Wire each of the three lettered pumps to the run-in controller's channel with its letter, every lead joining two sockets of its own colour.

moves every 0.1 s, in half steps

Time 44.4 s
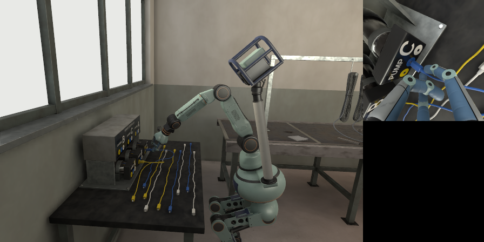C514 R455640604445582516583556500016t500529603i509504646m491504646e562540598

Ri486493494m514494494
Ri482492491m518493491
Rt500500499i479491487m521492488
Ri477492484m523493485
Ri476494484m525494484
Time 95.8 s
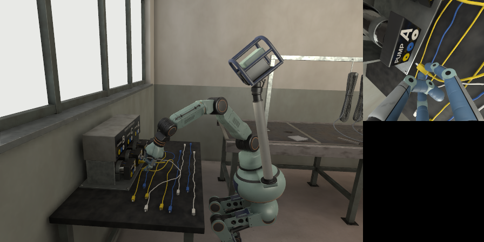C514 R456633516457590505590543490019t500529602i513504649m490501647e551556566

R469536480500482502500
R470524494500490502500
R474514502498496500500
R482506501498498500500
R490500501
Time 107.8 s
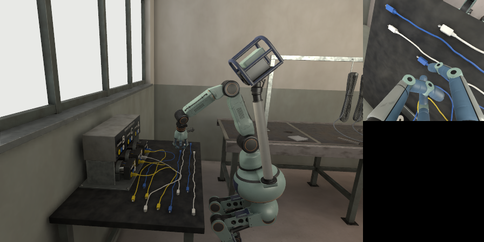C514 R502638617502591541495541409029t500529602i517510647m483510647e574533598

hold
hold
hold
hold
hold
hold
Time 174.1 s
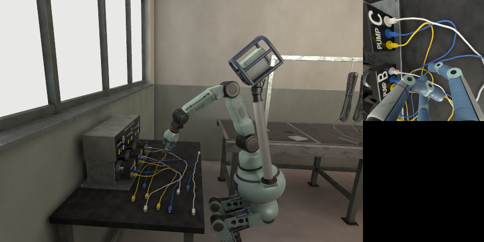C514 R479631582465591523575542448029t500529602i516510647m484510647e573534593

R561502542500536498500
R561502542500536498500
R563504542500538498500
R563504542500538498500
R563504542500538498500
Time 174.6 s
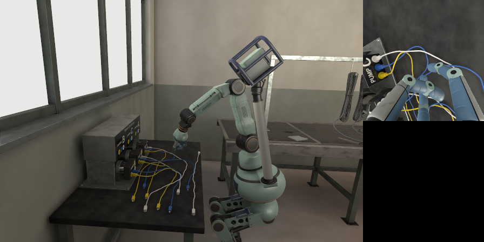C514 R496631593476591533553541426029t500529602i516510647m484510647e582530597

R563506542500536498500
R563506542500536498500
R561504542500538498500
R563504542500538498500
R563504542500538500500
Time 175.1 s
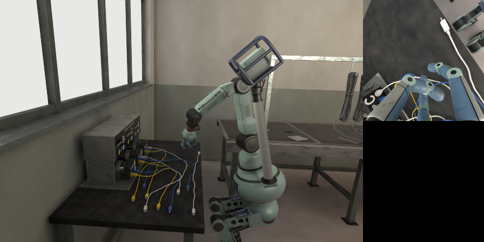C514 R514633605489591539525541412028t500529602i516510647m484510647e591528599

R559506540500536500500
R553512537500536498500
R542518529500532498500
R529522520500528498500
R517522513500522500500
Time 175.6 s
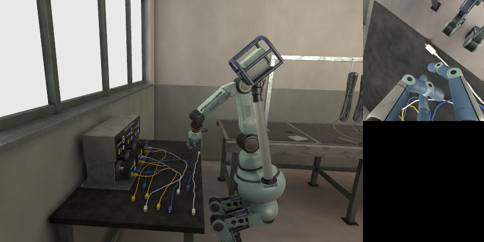C514 R526637613501592540498540408029t500529602i516510647m484510647e595527600

R508520505500514500500
R502512500
hold
hold
hold
hold
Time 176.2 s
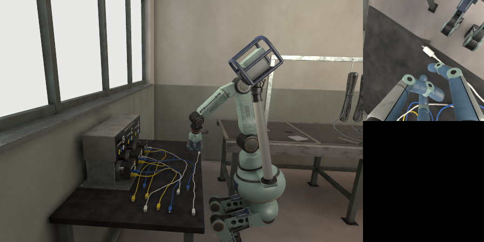C514 R526639613502592540494540409029t500529602i516510647m484510647e593528599

hold
R518504507500508498500
R537510514500514498500
R541518519502514500500
R535528520502512500500
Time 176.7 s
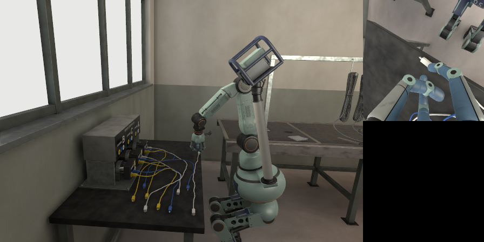C514 R533642616506591540487541410029t500529602i516510647m484510647e595527600

R521528515
R507522510
R500516506
R500512504
hold
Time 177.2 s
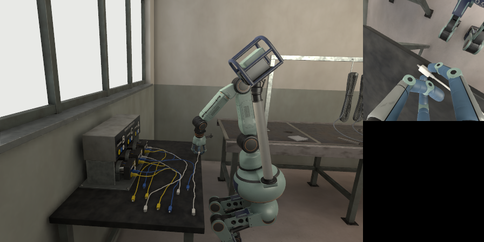C514 R535647618507591540485541410028t500529602i516509647m484510647e592528599

hold
Ri501500500
hold
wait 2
Ri491495500m508495500
Ri487493497m513493497
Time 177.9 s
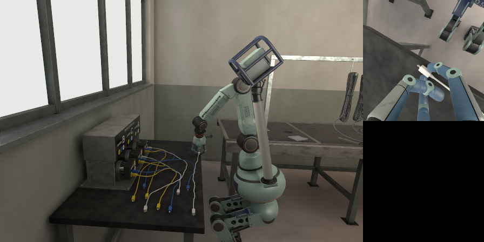C514 R535647618507591540485541410025t500529602i516508648m487508647e592528599

Ri485492496
Ri482492493m511494496
Ri479494491m516493493
Ri479496491m518494493
Ri481498491m519496492
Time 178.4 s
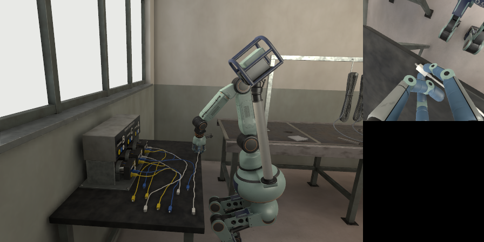C514 R535647618507591540485541410019t500529602i510502648m487502648e592528599

hold
hold
R500494500
R498486498
R490472495500494500500
R479456489500488500500
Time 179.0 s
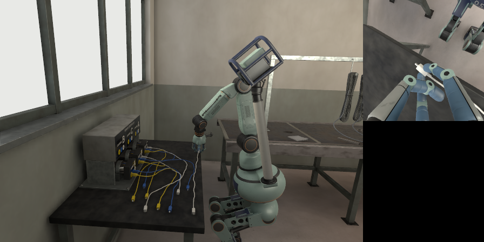C514 R534644618506591540487541410019t500529602i510502648m487502648e594527599

R467440482500480500500
R454430475500472500500
R444428470500468500500
R438432464500466500500
R433438460500464500500
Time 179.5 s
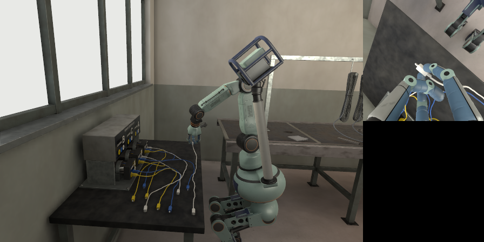C514 R521626611496591541510541409019t500529602i510502648m487502648e599527601

R429442457500464500500
R429446455500464500500
R431450450500464502500
R434460442500464502500
R439474432500464502500
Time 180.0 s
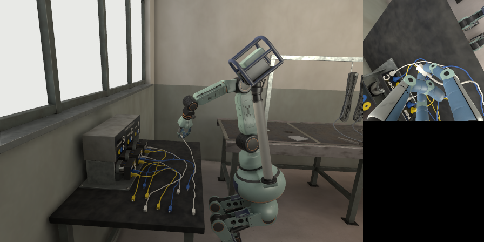C514 R502612597483591537540541418019t500529602i510502648m487502648e591528600

R447490421500464500500
R452500413500464500500
R456506409498464502500
R456508409498464502500
R454512411498464502500
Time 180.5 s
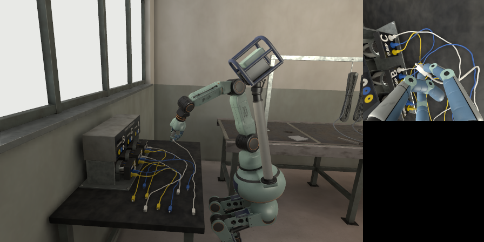C514 R488611574471591529564541435019t500529602i510502648m487502648e580531594

R450520413500462500500
R449528419500464500500
R445536423498464502500
R441540426498464502500
R439544428498464502500
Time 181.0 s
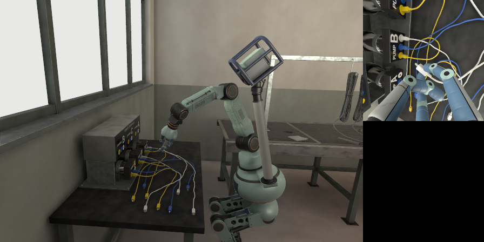C514 R474619551463591518582541461019t500529602i510502648m487502648e567538585

R439546430498464502500
R440546434498464502500
R442546444498466502500
R447548457500468502500
R454542475500474502500
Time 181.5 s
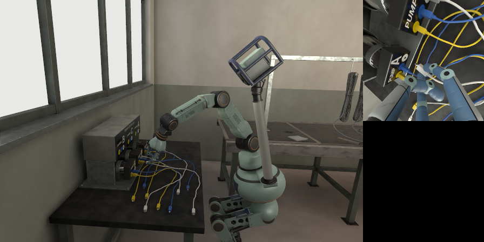C514 R458632535459591506590541489019t500529602i510502648m487502648e554549576

R459536489498482500500
R466524498498490500500
R474514502498494502500
R482506501
R490502501
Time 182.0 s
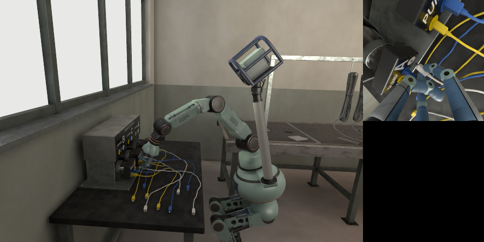C514 R450638533459591501591541497019t500529602i510502648m487502648e548554574

R496500500500500500500
hold
hold
hold
hold
hold
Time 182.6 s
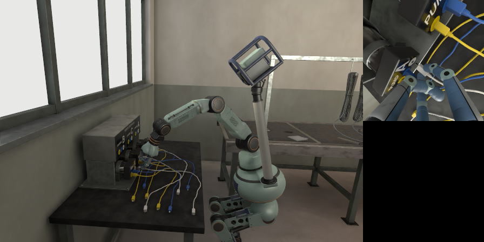C514 R449638533459591501591541497019t500529602i510502648m487502648e548555574

R496502498500494498500
R492504499500488496500
R488504499502490496500
R486500501502492498500
R486500501
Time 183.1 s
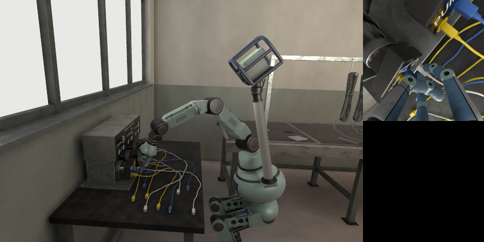C514 R447638533461592498592539504019t500529602i510502648m487502648e546557573

R488498501
R486498501
R484498501
hold
R494504500
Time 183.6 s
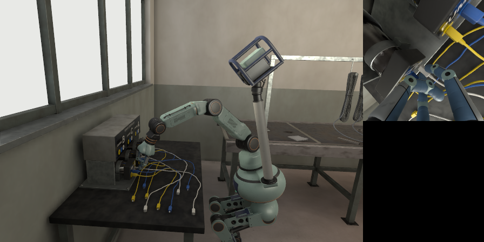C514 R445638533461592498592539505020t500529602i510506648m487505649e544559573

R498504500
R502504500
hold
hold
hold
Ri508505500m494503500
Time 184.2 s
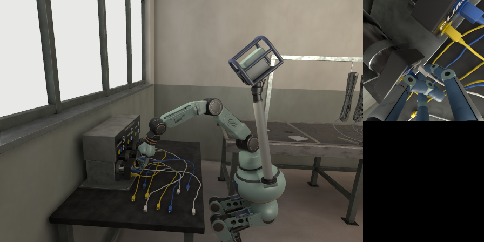C514 R445638533461592498592539505020t500529602i511505648m487504649e544558573

Ri512507500m491505500
Ri511506499m489506500
Ri507504500m494504500
Ri499500500m501501499
Ri496499500m505500499
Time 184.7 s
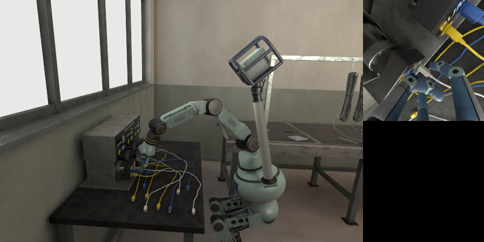C514 R445638533461592498592539505033t500529602i520510648m479509648e544559573

hold
Ri497499499m503500499
hold
hold
R506502500498504506500
R512504501499508512500
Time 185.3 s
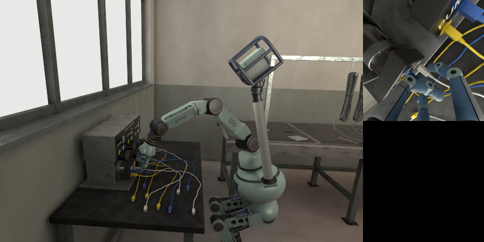C514 R446639533458591498591542503029t500529602i517509647m483509647e545558573

R520504501499512518500
R522506501499514522500
R520506501501512520500
R514506499501508514500
hold
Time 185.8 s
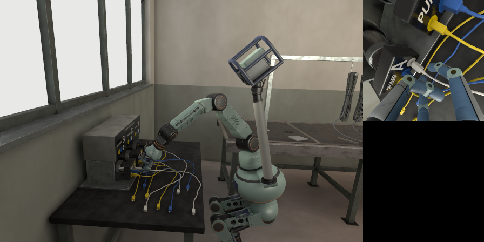C514 R450640533444583503583556495028t500529602i517509647m483509647e551551574

R502502500500502502500
hold
hold
Ri491495500m508496500
Ri487493497m513493497
hold
